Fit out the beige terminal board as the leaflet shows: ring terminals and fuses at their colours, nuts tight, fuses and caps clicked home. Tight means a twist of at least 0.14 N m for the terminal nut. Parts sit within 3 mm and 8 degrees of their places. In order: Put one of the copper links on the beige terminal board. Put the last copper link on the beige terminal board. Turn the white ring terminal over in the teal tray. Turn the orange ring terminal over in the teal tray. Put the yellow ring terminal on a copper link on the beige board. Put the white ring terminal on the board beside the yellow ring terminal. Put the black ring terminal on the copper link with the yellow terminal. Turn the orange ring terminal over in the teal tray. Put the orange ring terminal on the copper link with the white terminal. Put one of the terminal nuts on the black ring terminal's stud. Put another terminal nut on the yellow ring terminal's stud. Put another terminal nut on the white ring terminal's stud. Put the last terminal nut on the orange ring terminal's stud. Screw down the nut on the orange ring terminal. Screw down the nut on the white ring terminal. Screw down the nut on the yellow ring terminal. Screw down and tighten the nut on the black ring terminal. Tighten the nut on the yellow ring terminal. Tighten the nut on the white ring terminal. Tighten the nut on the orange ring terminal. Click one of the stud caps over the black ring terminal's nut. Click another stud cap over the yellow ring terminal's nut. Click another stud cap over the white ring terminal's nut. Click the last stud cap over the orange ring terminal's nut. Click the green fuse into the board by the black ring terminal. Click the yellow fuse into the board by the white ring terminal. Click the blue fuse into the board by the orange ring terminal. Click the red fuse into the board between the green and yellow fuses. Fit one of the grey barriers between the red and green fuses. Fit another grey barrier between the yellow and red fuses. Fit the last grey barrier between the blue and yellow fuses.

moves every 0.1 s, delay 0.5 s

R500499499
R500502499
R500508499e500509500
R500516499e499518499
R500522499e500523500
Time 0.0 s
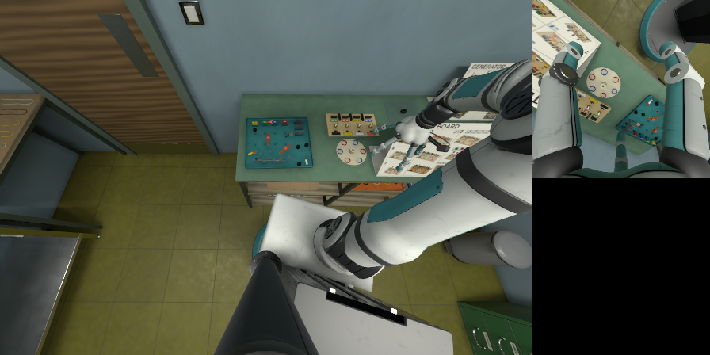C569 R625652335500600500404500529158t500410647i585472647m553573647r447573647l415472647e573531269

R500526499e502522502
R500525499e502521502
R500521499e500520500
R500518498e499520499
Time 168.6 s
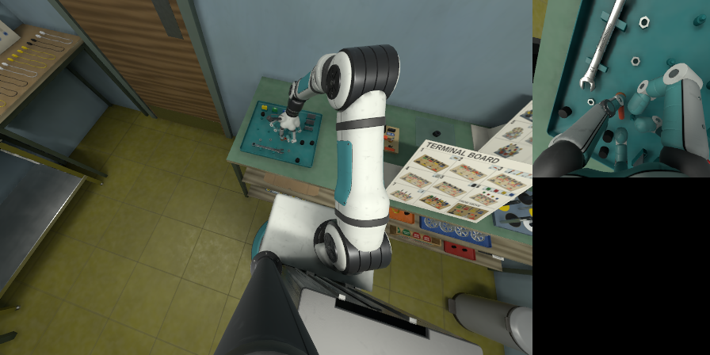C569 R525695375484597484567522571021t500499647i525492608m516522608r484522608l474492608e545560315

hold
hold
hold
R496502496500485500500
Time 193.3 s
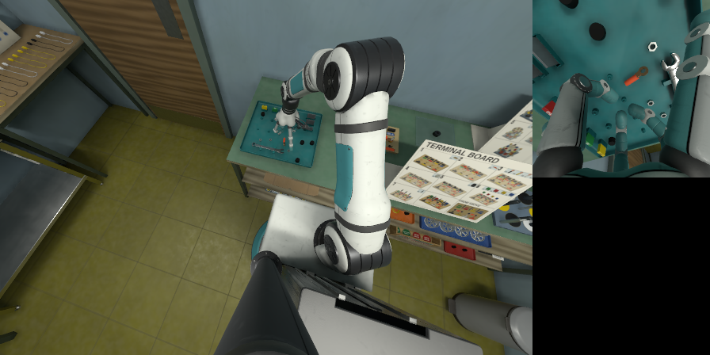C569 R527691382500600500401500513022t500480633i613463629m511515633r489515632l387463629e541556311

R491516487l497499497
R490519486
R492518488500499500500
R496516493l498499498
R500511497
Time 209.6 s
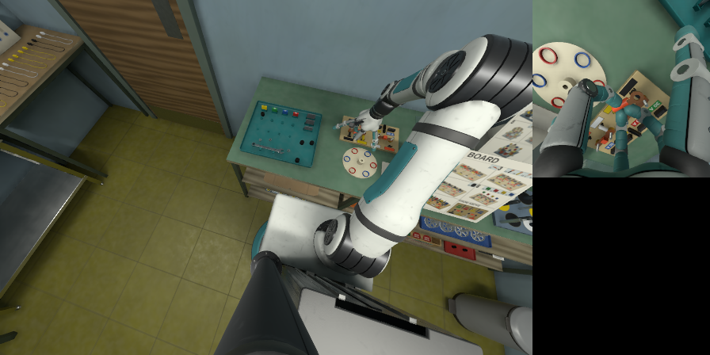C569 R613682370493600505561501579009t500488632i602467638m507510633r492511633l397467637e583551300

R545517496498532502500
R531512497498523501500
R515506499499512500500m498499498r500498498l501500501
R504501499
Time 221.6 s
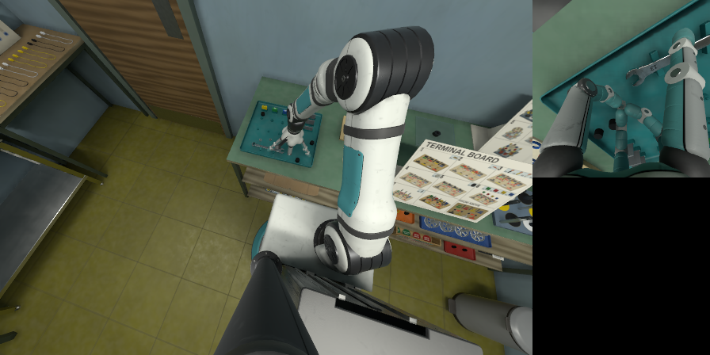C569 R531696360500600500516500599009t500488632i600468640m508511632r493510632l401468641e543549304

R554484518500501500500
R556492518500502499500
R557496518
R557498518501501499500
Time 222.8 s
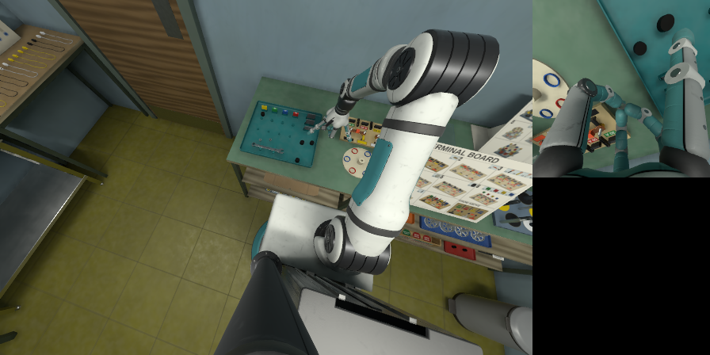C569 R584686378500600500520500598009t500488632i600468640m508511632r493510632l401468641e568552307

R514503504
hold
hold
hold
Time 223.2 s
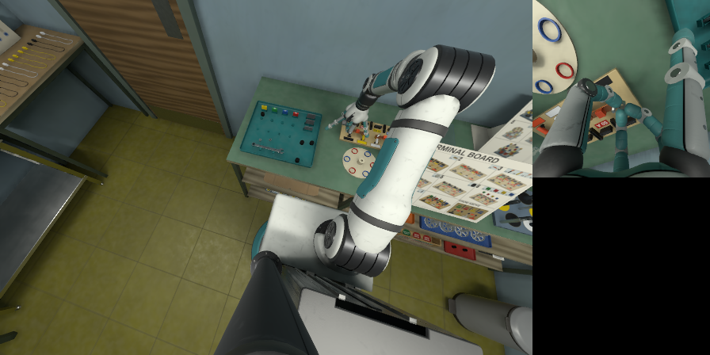C569 R607689386500600501522499598009t500488632i600468640m508511632r493510632l401468641e579561311

hold
hold
R500503499501500499500
R499506499
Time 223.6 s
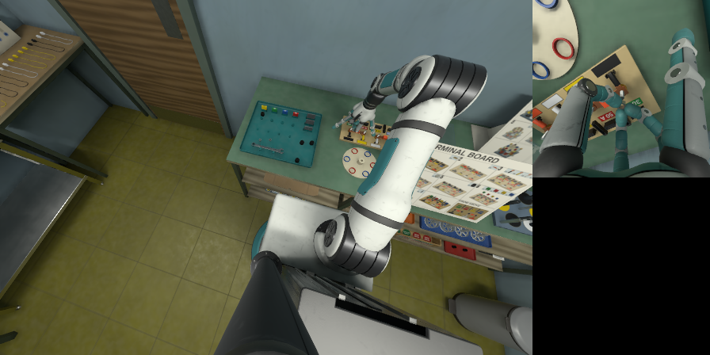C569 R615691388500600501523499597009t500488632i600468640m508511632r493510632l401468641e583566313

R499506499r502497498
R500505500
R501505499
R500505499
R500506499m497496496
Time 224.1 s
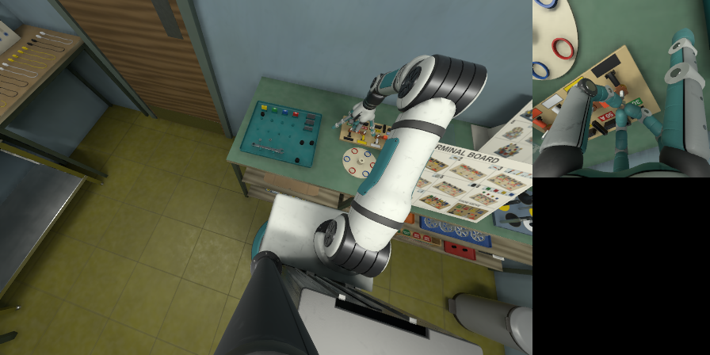C569 R615692388501600501523499597009t500488632i600468640m508511632r493510632l401468641e583566314

R500506499
R501504499
hold
R500499499
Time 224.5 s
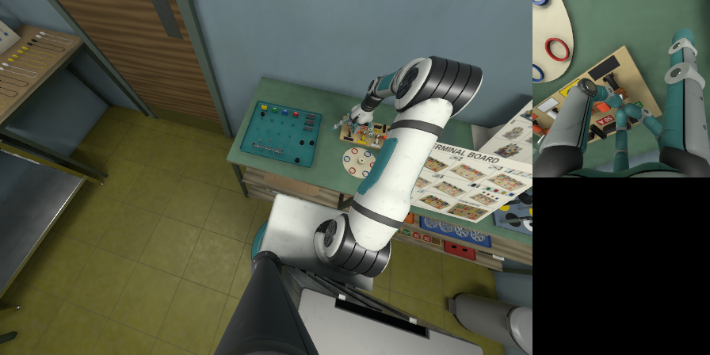C569 R614695389501600501523498597009t500488632i600468640m508511632r493510632l401468641e583568314

hold
hold
hold
Rt500502499m499498499r501498499
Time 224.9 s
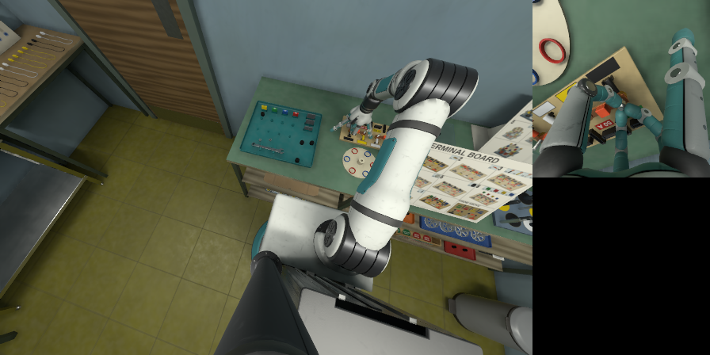C569 R614698389501600501523498597009t500488632i600468640m507510632r493510632l401468641e584569315

Rt500500499m500499500r500499500l499500500
Rt500499500m500501500r500501500
Rt500499500m501501500r499501500
Rt500499500m501502500r499502500
Rt500498500l501500501
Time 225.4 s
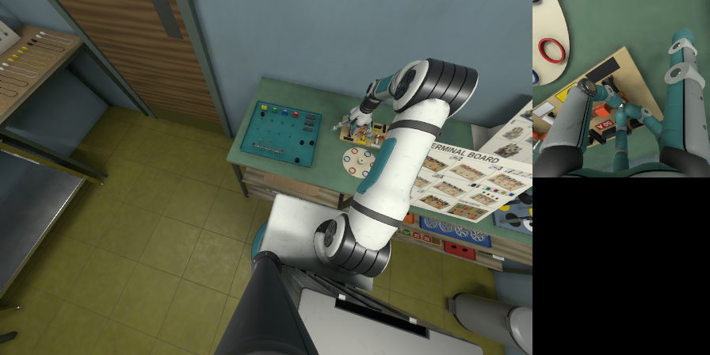C569 R614698389501600502523498597009t500488632i600468640m507510631r493510632l401468641e584569315

Rt500496500i501500499m502502500r498503500l500500501
Ri507498495m502502500l493497495
Ri510496492r498502501
Rm501502501l489496491
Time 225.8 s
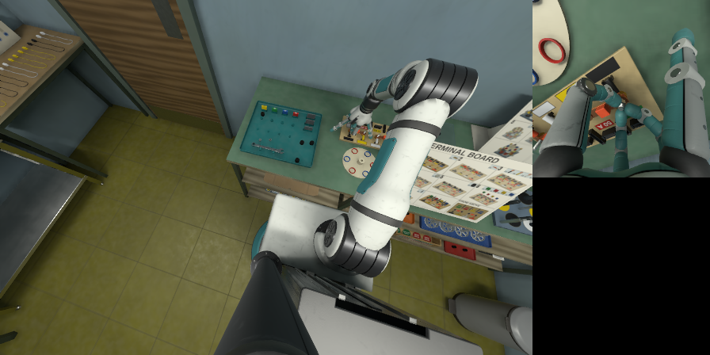C569 R614697389501600502523498597011t500487632i600468640m508511632r492511632l401468641e584569315

Ri506498495l492497493
Ri504499496r500501500l493498494
Ri503499497l496499496
Ri503499497
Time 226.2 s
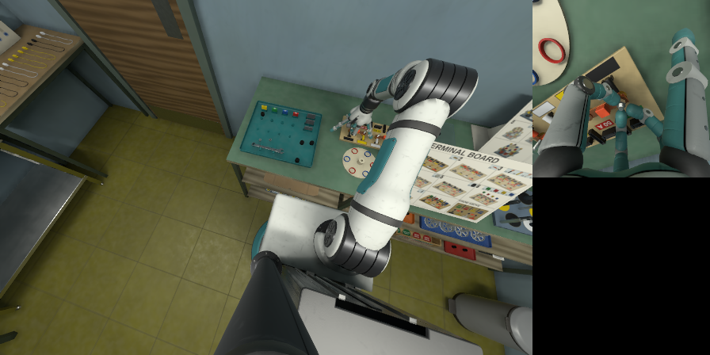C569 R614697389501600502523498597017t500483632i601468639m510513632r491513632l400468640e584569315

hold
R500494499l498499498
R500484499l498499498
R500478499i503499497
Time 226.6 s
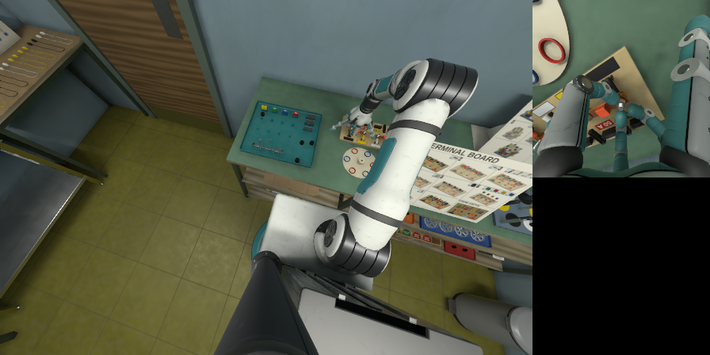C569 R614698389501600501523498597019t500483632i610464632m510514632r490514633l390464632e584569315

R501478499500500501500l496499496
R501484499499500501500
R501492499
hold
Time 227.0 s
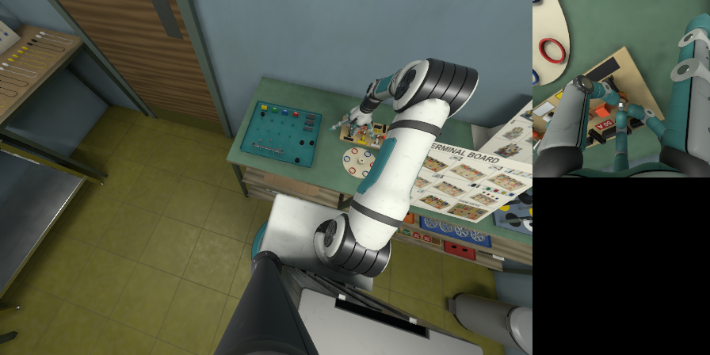C569 R614697389501600501523498597020t500483632i611464631m510514632r490515632l391465633e583569315

R500499499
hold
Rt500502502i499500501m500500502r500500502l500500499
Rt500513505i484506512m501502510r499502510l512505510
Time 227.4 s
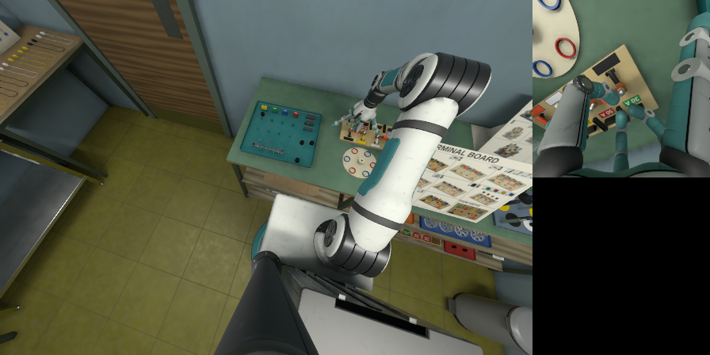C569 R615689389501600501523499597020t500483632i611464631m510514632r490515632l390464632e583564313

Rt500529504i447520526m502504518r499504518l547519524
Rt500537497i426528523m502503518r500504518l565527522
Rt500529493i431526512m504507513r497508513l561525513
Rt500517492m500500504r501501504
Rt500506496m497496500r503497500l517507499
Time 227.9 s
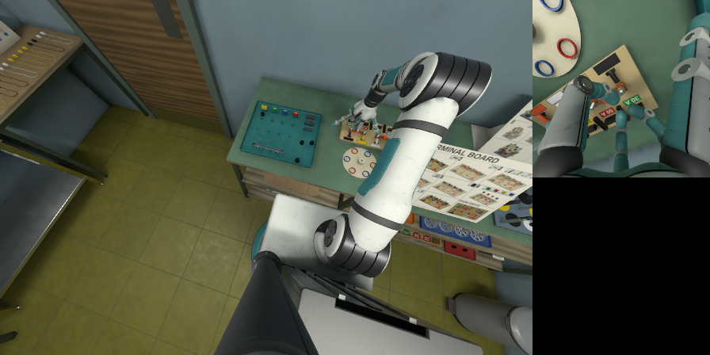C569 R614688389501600501523499597019t500484633i610464632m511515634r490515634l391465633e582564312

Rt500501500i492503498m496494498r504494498l502501500
Rt500494505i487503490m493490489r506489489l508501494
Rt500487510i494499476m497494475r502493476l509498477
Rt500476515i501495460m503503462r496502461l508497458
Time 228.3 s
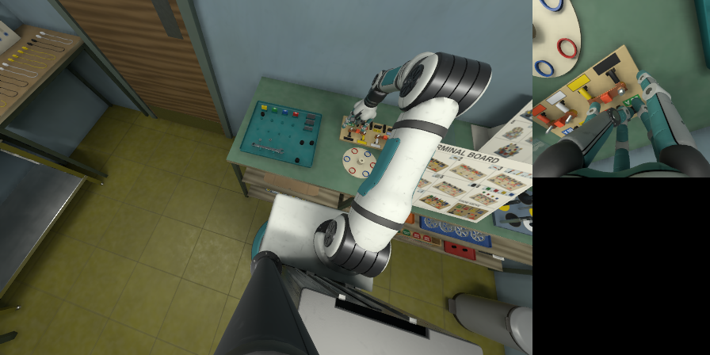C569 R614688389501600501523499597035t500521633i539492657m516523655r486524655l459493658e582564312

Rt500481512i508494466m507511465r493510464l496494458
Rt500483511i509496480m505512476r495511476l492495477
Rt500492504m500504488r500504488
Rt500496501i504499497m502503497r498503497l496498497
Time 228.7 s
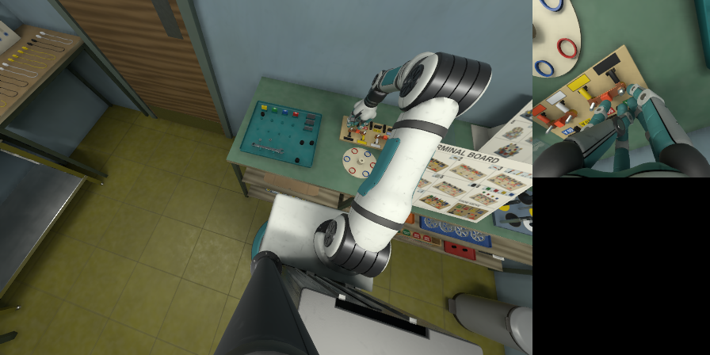C569 R614688389501600501523499597019t500522634i519498650m508512649r492513649l475498654e583564312

Rt500496501i502499496
R495499504500496500500
R486498512498488501500t500498501
R475497521497479503500r500501500
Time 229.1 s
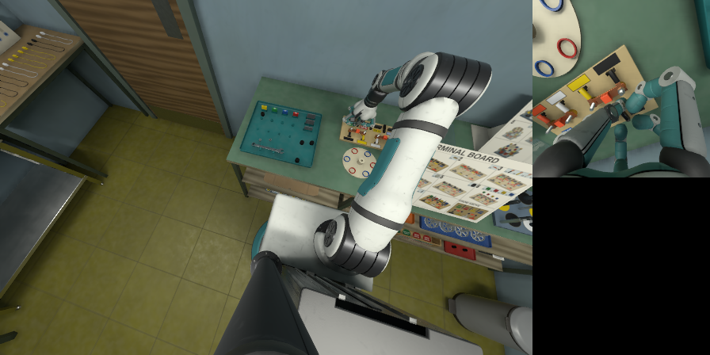C569 R614688389501600501523499597020t500504645i523492612m515520610r485519610l477493611e583564312

R466497528496471504500
R460496532496467505500
R458496534496466506500
R460496534497466506500
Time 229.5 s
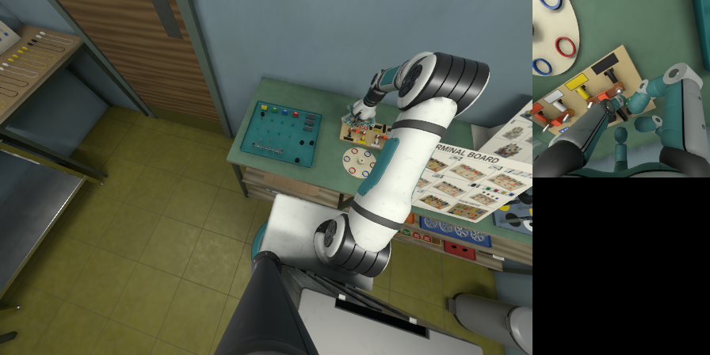C569 R613688390501600500518500598020t500500646i526491608m516521608r484521608l474491608e582565313

R463497532498468507500
R469497526498473506500
R477498518499481505500
R486498510500489503500
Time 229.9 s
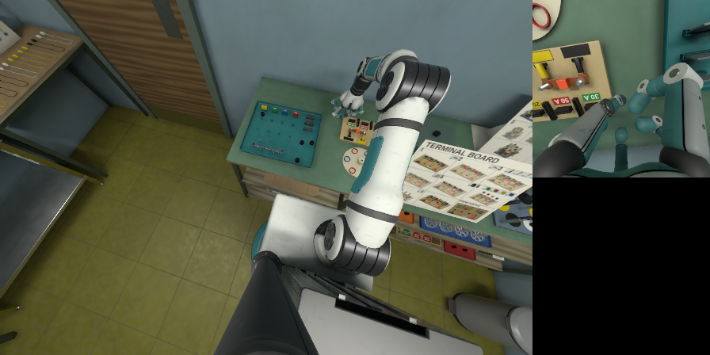C569 R598687403496600493475506597020t500500647i526491608m516522608r484522608l474491608e577573320

hold
R500499499500499501500
hold
hold
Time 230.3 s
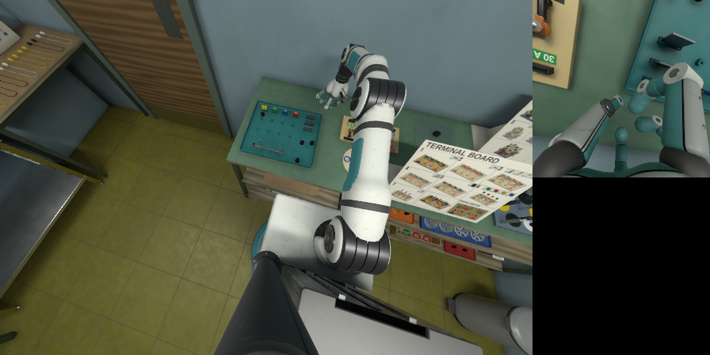C569 R583686415492599486436505576020t500500646i526491608m516522608r484522608l474491608e571589328

hold
B500505500
B500517500
B500530500
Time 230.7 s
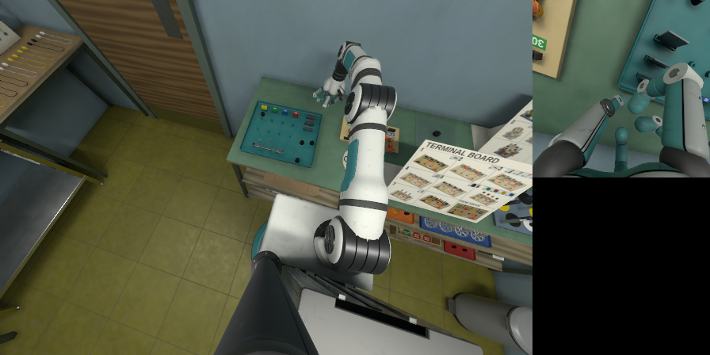C569 R580686417490598485431504572020t500500646i526491608m516522608r484522608l474491608e570594330

B499538500
B499536500
B499524500
hold
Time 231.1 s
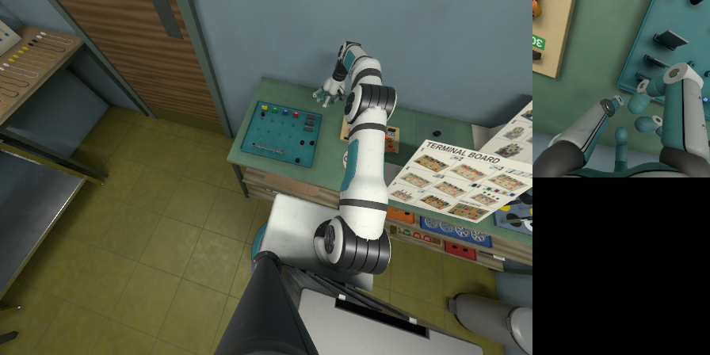C569 R580686417490598485431504572020t500500646i526491608m516522608r484522608l474491608e569594330

hold
hold
hold
hold
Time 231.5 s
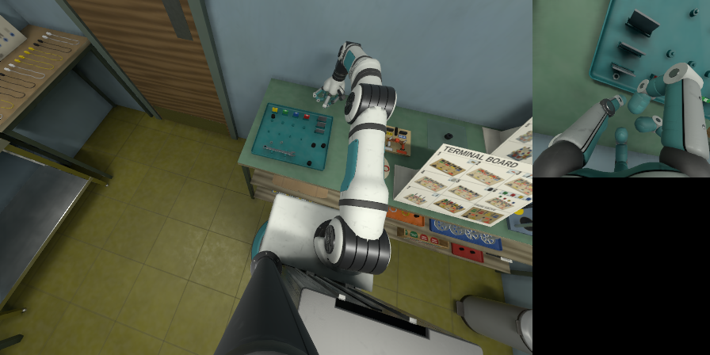C569 R581686417490598485431504572020t500500646i526491608m516522608r484522608l474491608e572594329

hold
hold
hold
R505507498
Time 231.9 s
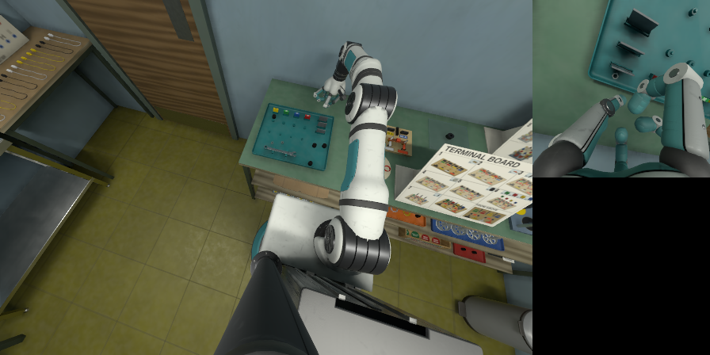C569 R580686417490598485431504572020t500500646i526491608m516522608r484522608l474491608e569594330

R508513498500501500500
R506511498
hold
hold
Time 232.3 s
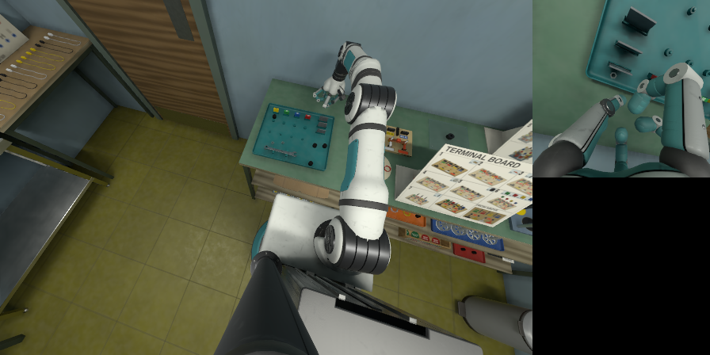C569 R580686417490598485431504572020t500500646i526491608m516522608r484522608l474491608e570594330

hold
R502508492501500499500
R503517485
R503520483
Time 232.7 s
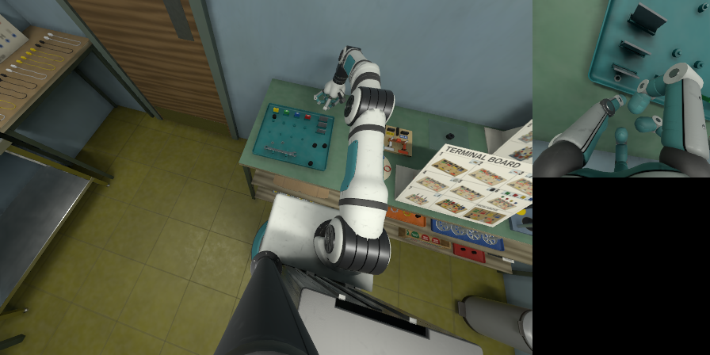C569 R582690417490598485431504573020t500500646i526491608m516522608r484522608l474491608e571597330

R502518488
R501514493
R501510497
R501504498
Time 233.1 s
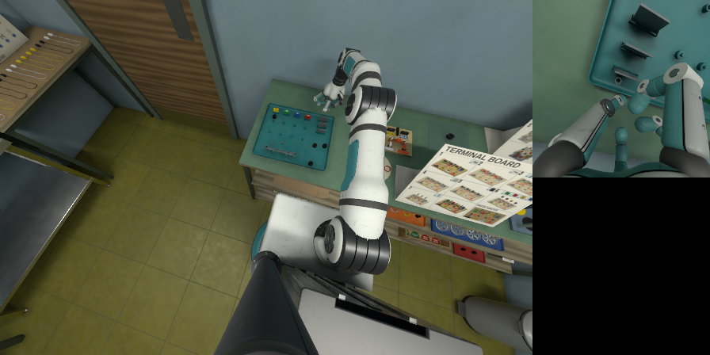C569 R583693415491599486431504573020t500500646i526491608m516522608r484522608l474491608e571596330

R501501498
R506501496
R512501494
R515500493500504499500t500497502
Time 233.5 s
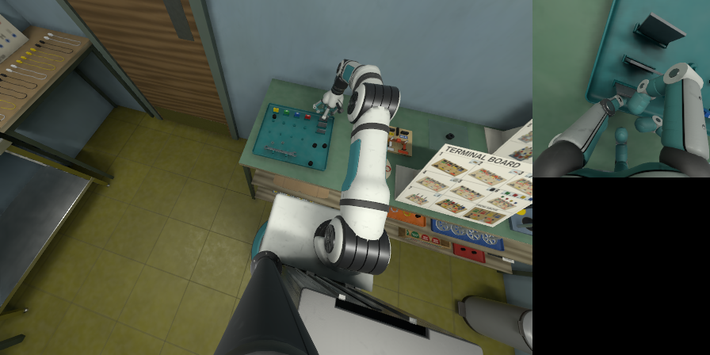C569 R583700411491599486431504573020t500500646i526491608m516522608r484522608l474491608e571593330

R514500493499509499500t500496503
R509500492498518498500t500495503
R505500492498526496500t500495503
R503500493497530495500t500494503
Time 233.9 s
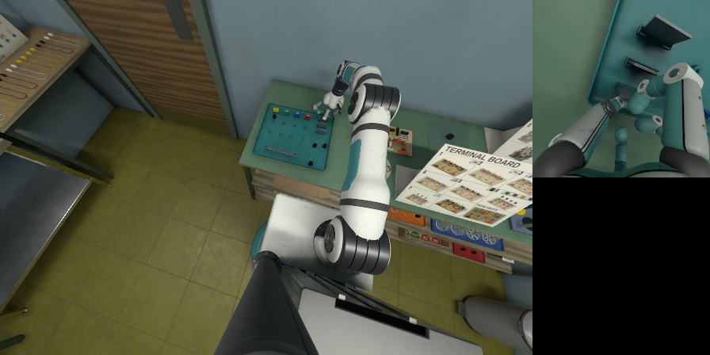C569 R585701411491599486431504573022t500503645i526491608m516522608r484522608l474491608e572594330

R503500493497530495500t500494503
R503501493497527496500t500494503
R502501494498523497500t500494503
R501501496499514498500
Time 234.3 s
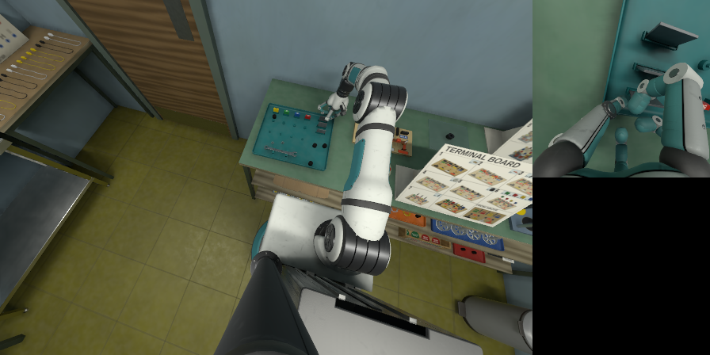C569 R589700408491599486447507584022t500503645i526491608m516522608r484522608l474491608e574592329

R501501497
hold
hold
R501502493499506499500
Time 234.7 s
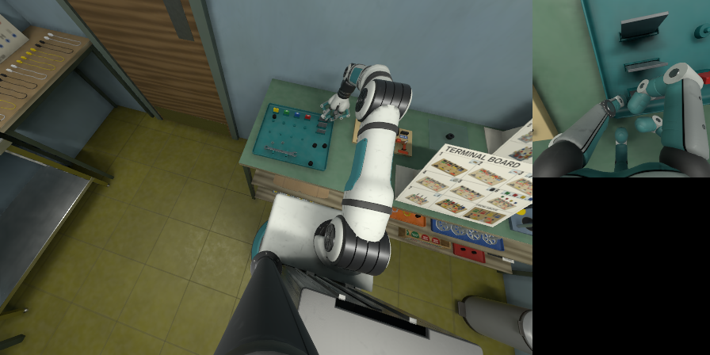C569 R590700406491599486486513598021t500501646i526491608m516522608r484522608l474491608e575590328

R500502490498514498500
R499501489497522497500
R499501490497526496500
R498501490497526496500
